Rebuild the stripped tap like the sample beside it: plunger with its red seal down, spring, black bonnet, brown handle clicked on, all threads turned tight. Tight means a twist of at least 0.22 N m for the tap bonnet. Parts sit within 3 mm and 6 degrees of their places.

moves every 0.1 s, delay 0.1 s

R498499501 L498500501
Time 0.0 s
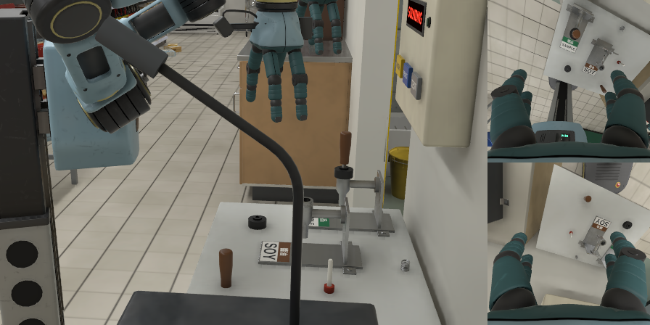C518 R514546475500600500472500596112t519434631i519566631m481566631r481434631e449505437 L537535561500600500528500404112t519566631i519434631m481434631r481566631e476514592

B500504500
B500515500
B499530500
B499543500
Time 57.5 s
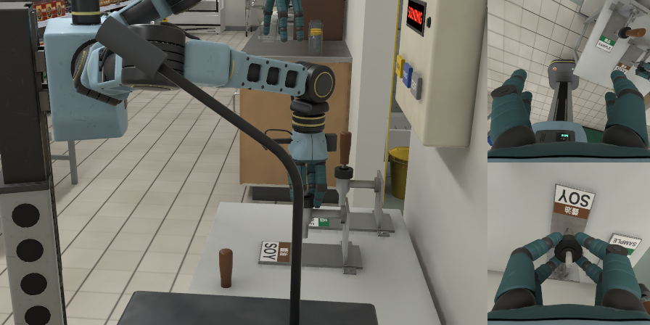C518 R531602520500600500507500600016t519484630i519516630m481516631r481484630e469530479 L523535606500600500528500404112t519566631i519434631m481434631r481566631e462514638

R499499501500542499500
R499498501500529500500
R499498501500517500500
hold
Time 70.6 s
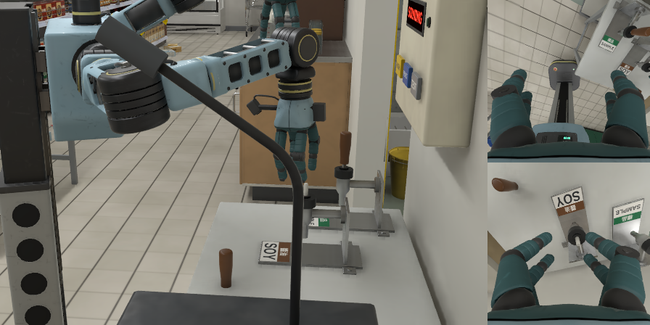C518 R525586515508600500532498595045t519470631i519531631m481531631r481469631e461558474 L521539609500600500528500404112t519566631i519434631m481434631r481566631e463514650

R466513473497482490500e458570508 L493509508e498498516
R459519467497476486500e435561509 L493508508e498498514
R454525462497473484500e415550511 L493506507
R453527460497473484500e404535515 L495504504
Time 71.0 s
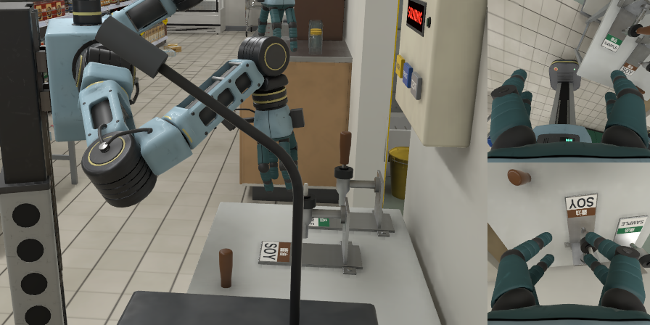C518 R515592506523597503506496600045t519470631i519531631m481531631r481469631e444580477 L519542611500600500528500404112t519566631i519434631m481434631r481566631e462513656

R456528463497475485500e407524522
R462527467497479487500e420518527
R470526474498484490500 L499500502
R476523481499488493500
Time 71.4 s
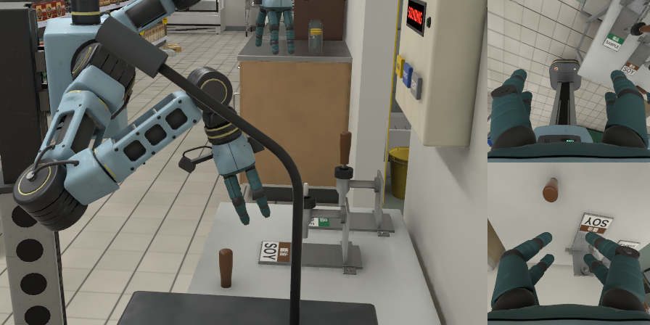C518 R503601495536593509480498598045t519470631i519531631m481531631r481469631e417588484 L519543611500600500528500404112t519566631i519434631m481434631r481566631e462513657

R484520487499492496500
R489515492499495498500
R494509496499497499500
hold
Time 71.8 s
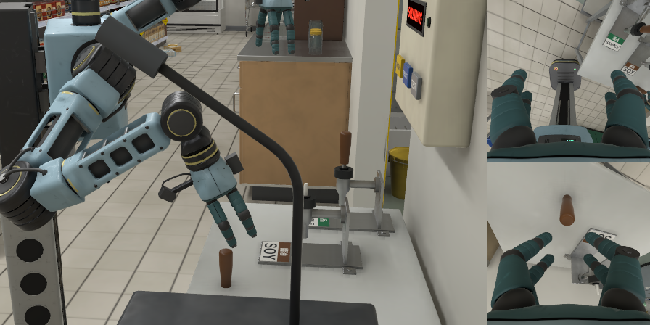C518 R499606491539591512473499596045t519470631i519531631m481531631r481469631e409590489 L519543612500600500528500404112t519566631i519434631m481434631r481566631e462513657

hold
R499500501
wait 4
L497499501
L497499502
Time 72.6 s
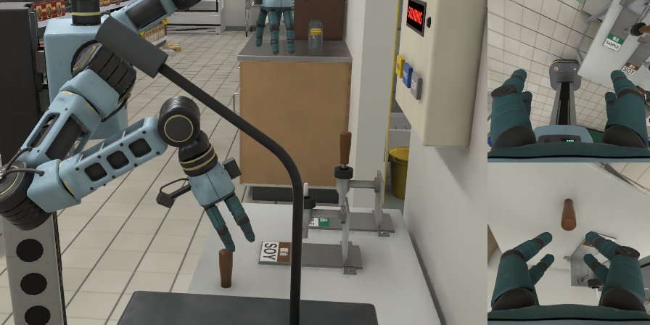C518 R499607491539591512472500596045t519470631i519531631m481531631r481469631e409590490 L519543612500600500528500404112t519566631i519434631m481434631r481566631e462513657

hold
hold
hold
R498505500t500502500i500498500m500498500r500502500
R497510500t500505500i500495500m500495500r500505500
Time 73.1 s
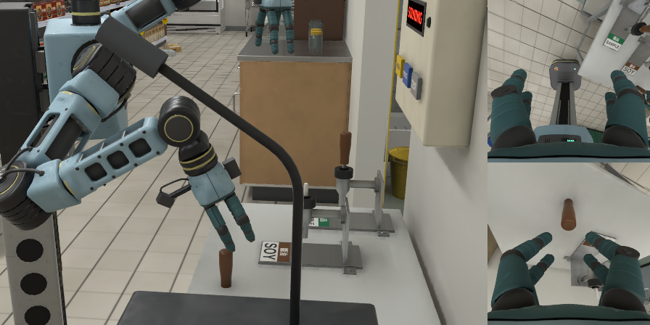C518 R499607491539591512472500596045t519470631i519531631m481531631r481469631e409590490 L518543612500600500528500404112t519566631i519434631m481434631r481566631e462513657

R497517500
R498520501t500503499
R499519501t500506498i500491498m500491498r500509498
R499516501t499500500i500499500m500499500r500501500
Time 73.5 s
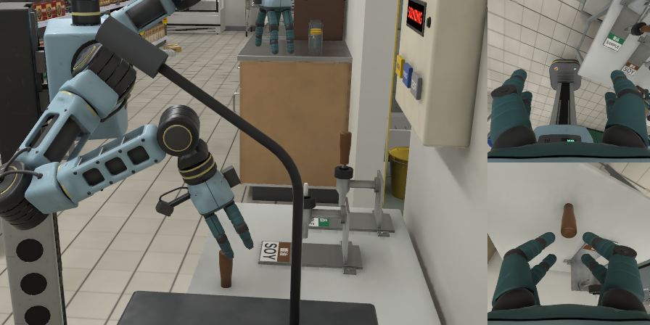C518 R498612491539591512472500596036t519474631i519526631m481527631r481473631e406591492 L518543612500600500528500404112t519566631i519434631m481434631r481566631e462513657

R498510501t500499501
R498505501
hold
hold
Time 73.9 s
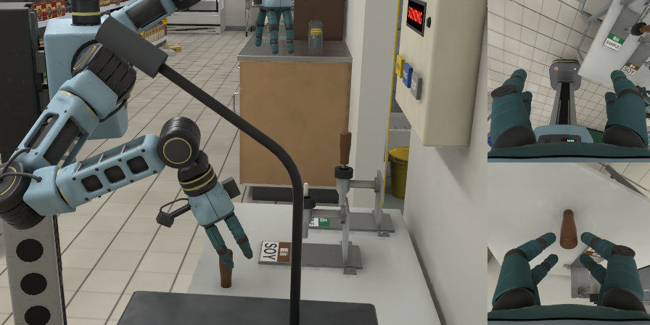C518 R498616491539591512472500596035t519474631i519525631m481525631r481475631e405591493 L518543612500600500528500404112t519566631i519434631m481434631r481566631e462513657

hold
Rt500506500i500495500m500495500r500505500
hold
Rm500495500
Rt500506500i500495500m500495500r500505500
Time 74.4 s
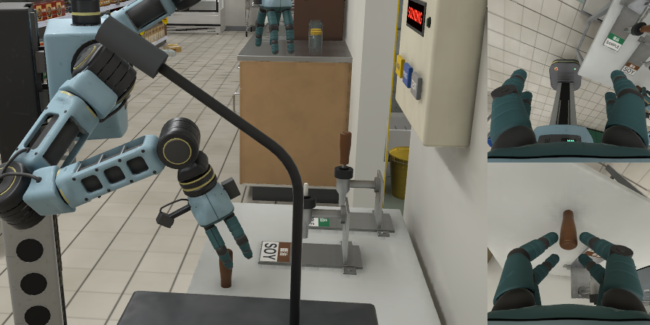C518 R498616491539591512472500596026t519479631i519521631m481522631r481479631e405591493 L518543612500600500528500404112t519566631i519434631m481434631r481566631e462513657

Rt500506500i500495500m500495500r500505500
Rt500506500i500495500m500495500r500505500
Rt500500499i500501500m500495500r500505500
Ri500500499m500495500r500505500
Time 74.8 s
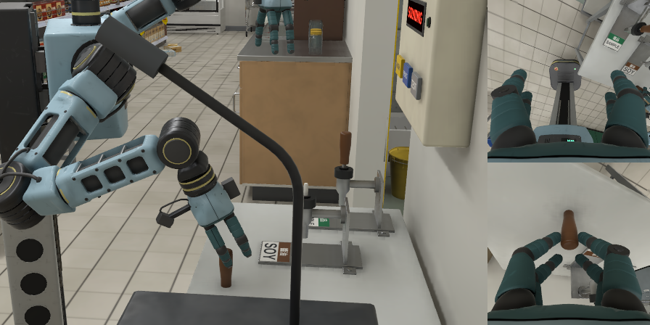C518 R498616491539591512472500596021t519483632i519520632m481516631r481484631e405591493 L518543612500600500528500404112t519566631i519434631m481434631r481566631e462513657

R499500500m500495500r500505500
Rm500495500r500505500
Rm500495500r500505500
Rt500499500i500501500m500495500r500505500
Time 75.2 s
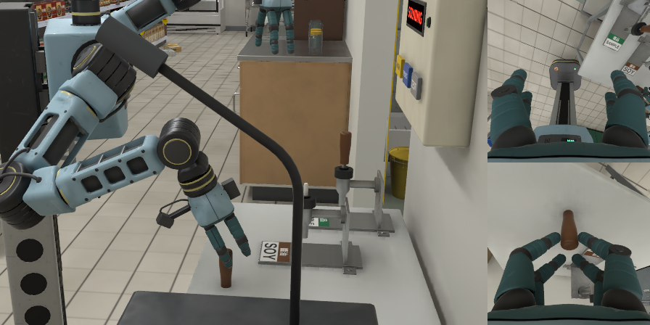C518 R498616491539591512472500596022t519482631i519520631m481511631r481489631e405591493 L518543612500600500528500404112t519566631i519434631m481434631r481566631e462513657

Rm500495500r500505500
R499499501m500495500r500505500
Rt500505499i500492498m500493497r500507497
Rt500517493i500474489m500477486r500523486
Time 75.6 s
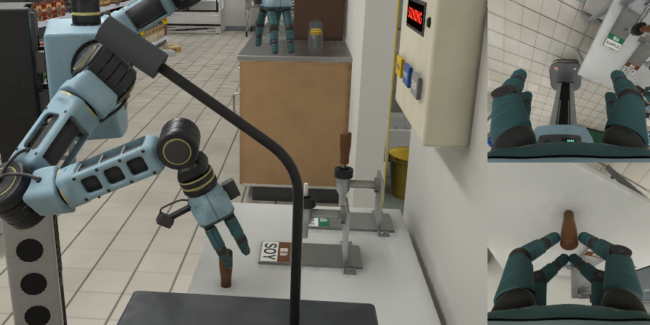C518 R498616491539591512472500596023t519481631i519520631m481507631r481493631e405591493 L518543612500600500528500404112t519566631i519434631m481434631r481566631e462513657

Rt500504501i500496501m500497500r500503500
Rt500508497i500486495m500485492r500515492
Rt500519491i500470485m500470480r500530480
Rt500528483i500458471m500460465r500540465
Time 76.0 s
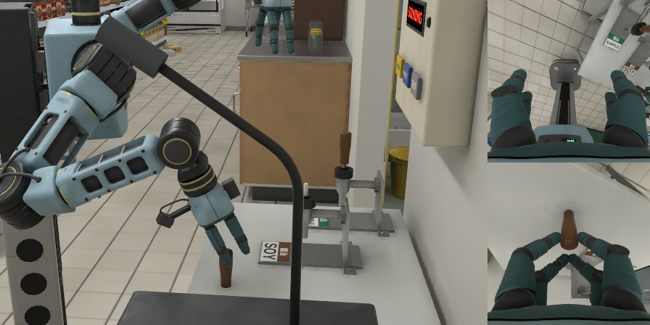C518 R498616491539591512472500596018t519484630i519518631m481505631r481495631e405591493 L518543612500600500528500404112t519566631i519434631m481434631r481566631e462513657

R499496500t500527484r500539466
R499490501i500458471m500460466r500540466
R501482502t500526486
R505473505
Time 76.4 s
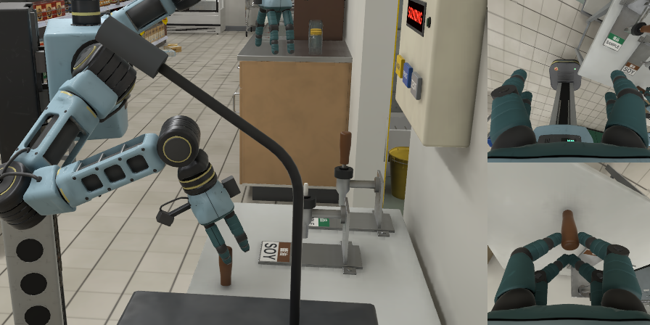C518 R498613491539591512472500596017t519485629i519518631m481505630r481496630e406591492 L518543612500600500528500404112t519566631i519434631m481434631r481566631e462513657

R511466510
R518459516
R525455521
R531453525
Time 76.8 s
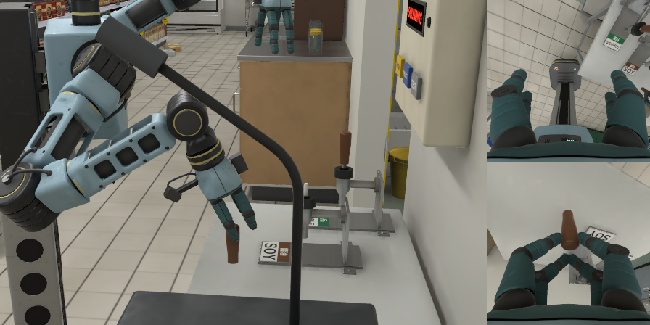C518 R505600496539591512472500596017t519485629i519518631m481505630r481496630e416589485 L518543612500600500528500404112t519566631i519434631m481434631r481566631e462513657

R535454529
R537455531
R538457532
R539460533
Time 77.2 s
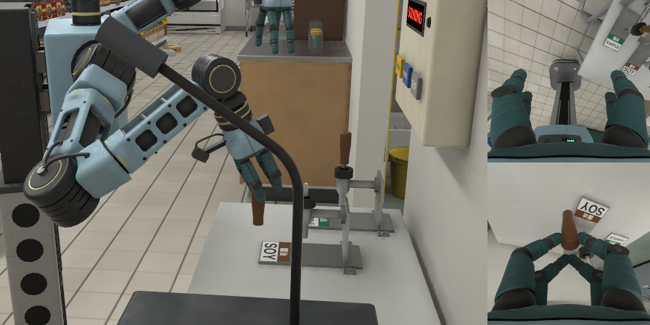C518 R516588505538592511472500596017t519485629i519518631m481505630r481496630e435580476 L518543612500600500528500404112t519566631i519434631m481434631r481566631e462513657

R539464533
R537468531
R533474528
R529480524501500498500
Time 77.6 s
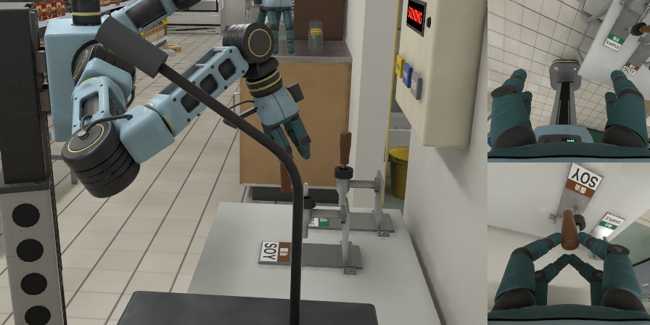C518 R528577515538592511472500596017t519485629i519518631m481505630r481496630e451563472 L518543612500600500528500404112t519566631i519434631m481434631r481566631e462513657

R523488520
R516496515
R510501510i500458470r500539466
hold
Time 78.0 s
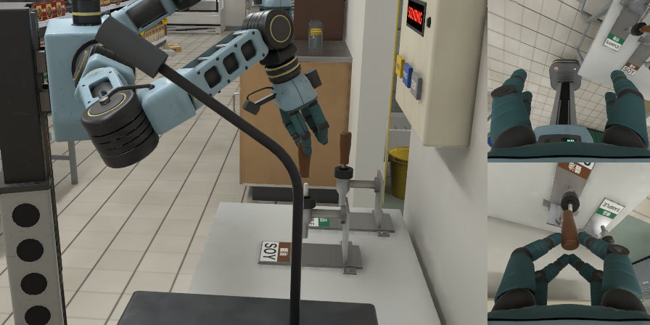C518 R535575520539591512472500596017t519485629i519518631m481505630r481496630e457555472 L518543612500600500528500404112t519566631i519434631m481434631r481566631e462513657

hold
hold
hold
R499500500501500500500
R499501500502500501500
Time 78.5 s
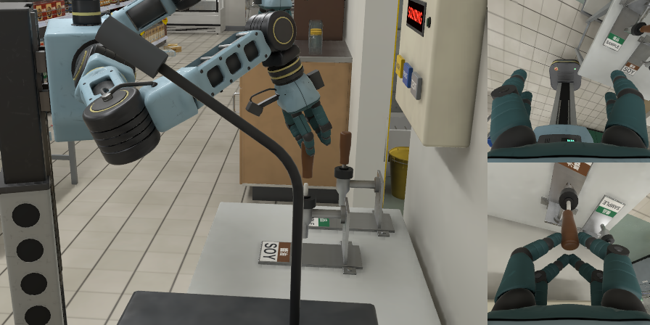C518 R535575520539591512472499596017t519485629i519518631m481505630r481496630e457554472 L518543612500600500528500404112t519566631i519434631m481434631r481566631e462513657

R499503500503500502500
R499504500503500502500
R499505500
R499505500t500525487i500457469
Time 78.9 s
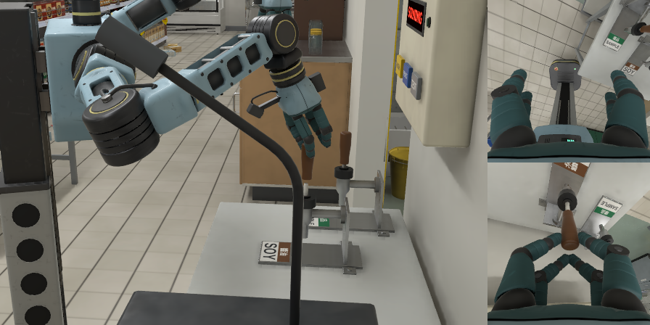C518 R535577520538591515472496596017t519485629i519518631m481505630r481496630e456555472 L518543612500600500528500404112t519566631i519434631m481434631r481566631e462513657

R498505500
R498505501
R498506501
R499505501
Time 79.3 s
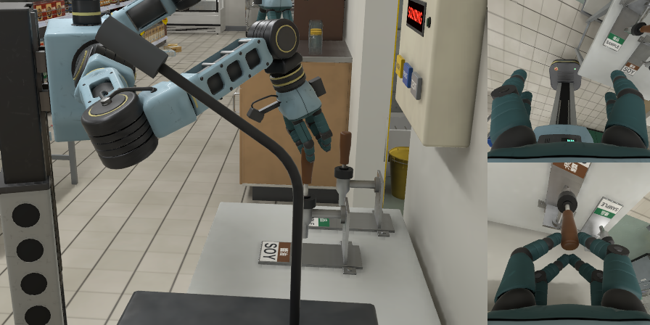C518 R535579520537592515472496596017t519485629i519518631m481505630r481496630e456556472 L518543612500600500528500404112t519566631i519434631m481434631r481566631e462513657

R499503501
hold
R498500501
hold
hold
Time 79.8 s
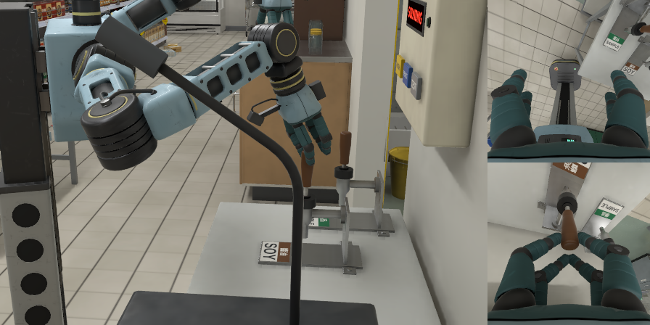C518 R535580520537592515472496596017t519485629i519518631m481505630r481496630e456557472 L518543612500600500528500404112t519566631i519434631m481434631r481566631e462513657

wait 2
R499501500
R499504500
R499506500
R499507501
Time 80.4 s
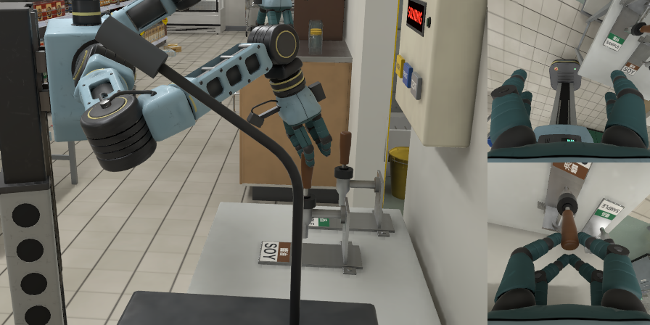C518 R535581520537591515472495596017t519485629i519518631m481505630r481496630e455557472 L518543612500600500528500404112t519566631i519434631m481434631r481566631e462513657

R498508501
R498508501e497500499
R499510501
R500512501
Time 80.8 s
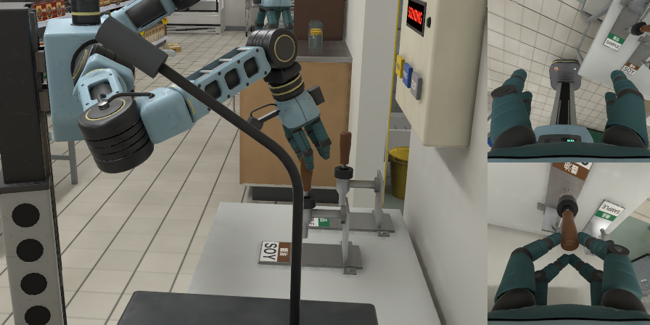C518 R535582520538591515472496596016t518485629i519517630m481505630r481496630e455557471 L518543612500600500528500404112t519566631i519434631m481434631r481566631e462513657

R500513500
Rt500527485i500459472
R500509500
R500506500
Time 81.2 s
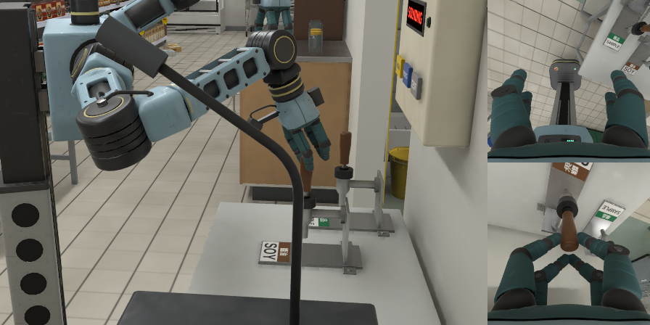C518 R535583520538591515472496596016t518485629i519517630m481505630r481496630e455557471 L518543612500600500528500404112t519566631i519434631m481434631r481566631e462513657

R500503500
R500500501
R500498501
R500496501
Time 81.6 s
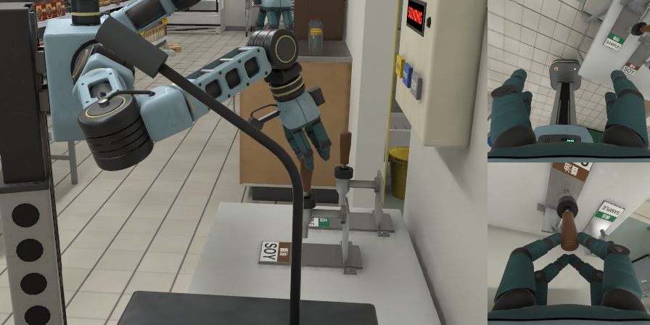C518 R535582520537592515472495596016t518485629i519517630m481505630r481496630e455557471 L518543612500600500528500404112t519566631i519434631m481434631r481566631e462513657

hold
R499496501
hold
R499496501500500499500
hold
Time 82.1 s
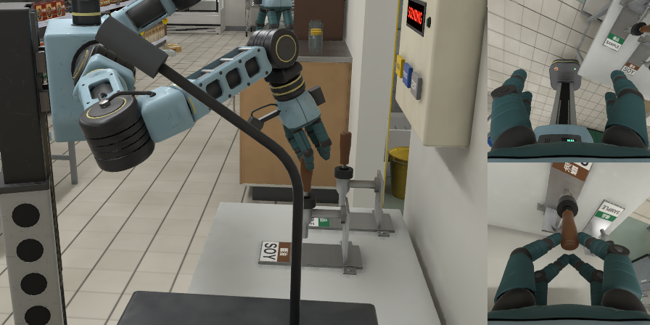C518 R535582520537592515472495596017t518485629i519518630m481505630r481496630e455557471 L518543612500600500528500404112t519566631i519434631m481434631r481566631e462513657

hold
R499497501t500514494i500476489m500477486r500523486
Rt499500500i500500499m500499500r500499500 L498500501
R499498501t500498500i500502500m500502500r500498500
Rt500496500i500504500m500504500r500496500
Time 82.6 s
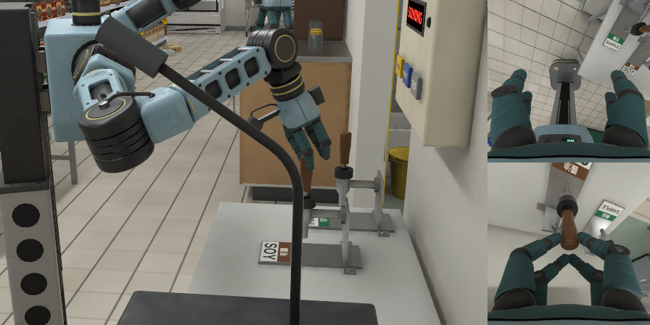C518 R535582520538591515472495596021t518483630i519520631m481506631r481493631e455557471 L518543612500600500528500404112t519566631i519434631m481434631r481566631e462513657

R499492501t500489500i500510500m500516499r500485499
R497484501t500473501i500524500m500530500r500470500
R489476501t500466501i500532500m500540500r500460500
R478472503t500462501i500538500m500544500r500456500
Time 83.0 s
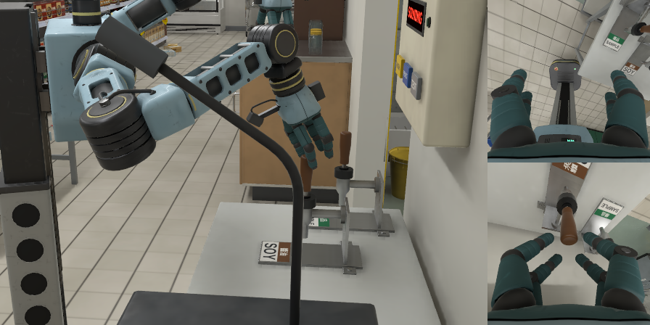C518 R534578520538591515472496596062t518460631i519538631m481530632r481470632e455556471 L518543612500600500528500404112t519566631i519434631m481434631r481566631e462513657

R463469505499500500500m500536499r500464499
R451469507498501500500r500477499
R445472509497501500500
R444476511497501499500
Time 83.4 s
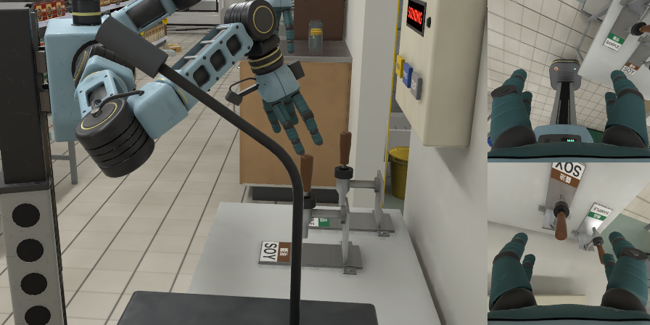C518 R522568522539591514473497596112t518434631i519565631m481565631r481435631e453560472 L518543612500600500528500404112t519566631i519434631m481434631r481566631e462513657

R449483511497501500500
R456489510
R465495509
R474498507
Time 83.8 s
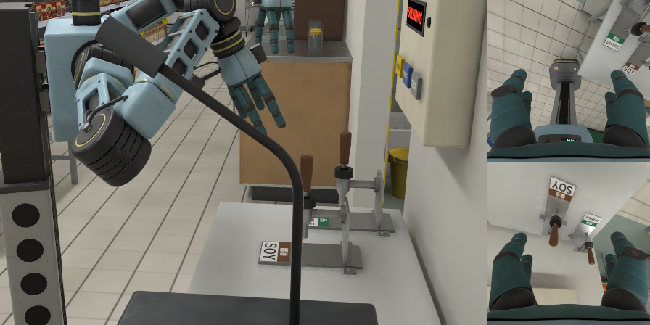C518 R507564525540591511474500596112t518434631i519566631m481566631r481434631e452564472 L518543612500600500528500404112t519566631i519434631m481434631r481566631e462513657

R483499505
Re497498499
hold
hold
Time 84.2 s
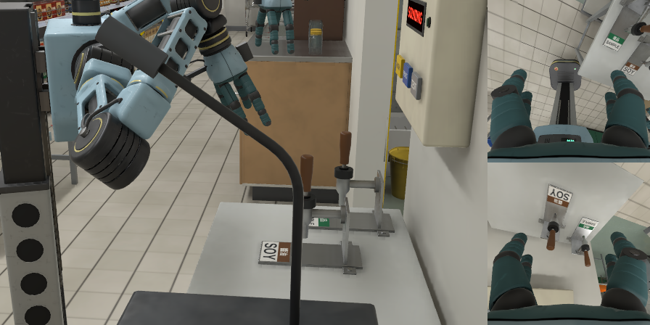C518 R503564526539591511474500597112t518434631i519566631m481566631r481434631e451564472 L518543612500600500528500404112t519566631i519434631m481434631r481566631e462513657

hold
hold
hold
hold
